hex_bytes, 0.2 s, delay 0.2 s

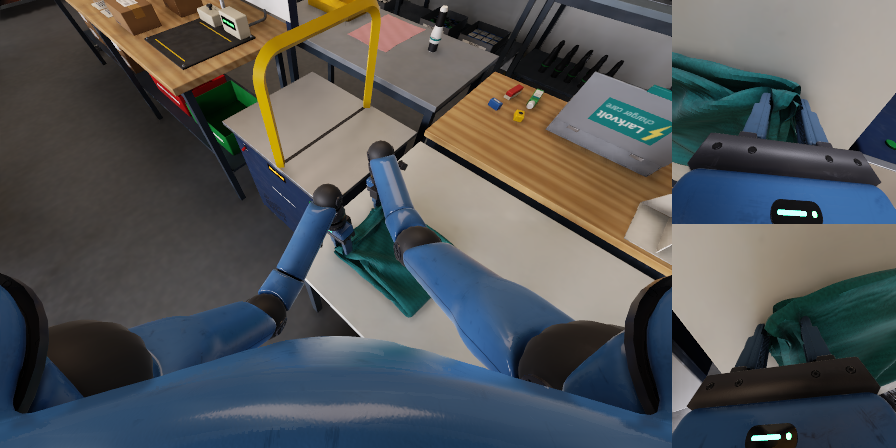R 169 756 510, 18 97 -17, 69 -25 -68, 46. L 24 757 357, 20 97 -15, -69 25 68, 38. Base. Head 0 60. Camera 776, 0 86 50, 100 0 0

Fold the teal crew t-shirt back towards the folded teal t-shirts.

80980C7FF7B780481A91C7F77F27F582E8017FDA94800800800800800
